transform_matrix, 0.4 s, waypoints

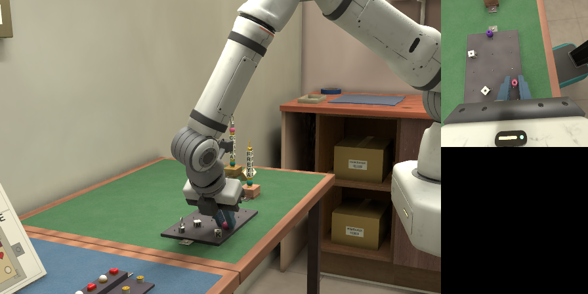R 525 61 27, -16 -55 -82, -96 28 0, 15. Base. Camera 358 1130 430, 16 -96 -22, -99 -16 -2
matrix: -0.233 -0.960 -0.158 0.525 -0.787 0.281 -0.549 0.061 0.571 -0.003 -0.821 0.027; gripper: 0.015
base: 0.000 0.000 0.000

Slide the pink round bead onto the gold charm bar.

matrix: -0.233 -0.960 -0.157 0.523 -0.788 0.281 -0.548 0.045 0.570 -0.004 -0.822 0.084; gripper: 0.014
